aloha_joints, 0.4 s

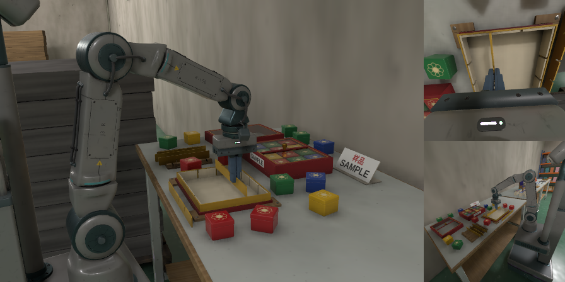R joints 2 4 6 113 0 63 -75, 450 26 58, 0 0 -100, -98 19 0, 2. Torso joints 278. Base. Camera -89 -847 453, 46 85 -27, 88 -48 -3
[0.030, 0.063, 0.098, 1.976, -0.003, 1.105, -1.315, 0.02, 0.278, 0.000, 0.000, 0.000]

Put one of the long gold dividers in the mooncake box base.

[0.029, 0.071, 0.099, 1.976, -0.010, 1.097, -1.309, 0.00, 0.277, 0.000, 0.000, 0.000]
